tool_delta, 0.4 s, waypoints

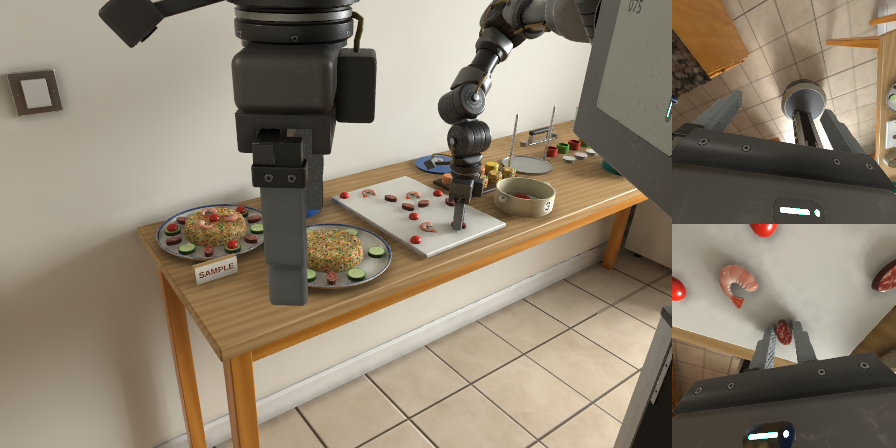R 298 578 1120, 0 100 0, 35 0 94, 25. L -22 163 301, 0 100 0, 5 0 100, 110. Camera 604, 0 46 89, 100 -1 0

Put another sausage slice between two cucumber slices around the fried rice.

R500500500500500500494 L500500500
